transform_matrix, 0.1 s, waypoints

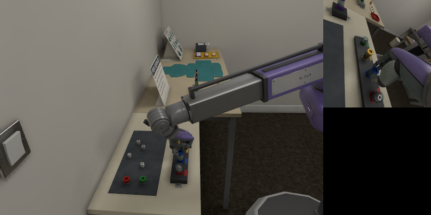R 613 266 65, 0 0 -100, -53 -85 0, 19, tips 14 30 122, 24 64 123, 6 64 122, -8 28 65, -17 31 57. Base. Camera 423 1030 671, 28 -84 -46, -96 -29 -6
matrix: 0.851 -0.525 0.004 0.613 -0.525 -0.851 -0.002 0.266 0.004 -0.001 -1.000 0.065; gripper: 0.019; thumb: 0.014 0.030 0.122; index: 0.024 0.064 0.123; middle: 0.006 0.064 0.122; ring: -0.008 0.028 0.065; little: -0.017 0.031 0.057
base: 0.000 0.000 0.000

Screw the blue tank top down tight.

matrix: 0.840 -0.543 -0.001 0.614 -0.543 -0.840 -0.002 0.266 0.000 0.002 -1.000 0.064; gripper: 0.005; thumb: 0.017 0.046 0.117; index: 0.022 0.056 0.121; middle: 0.006 0.057 0.120; ring: -0.008 0.028 0.064; little: -0.016 0.031 0.057
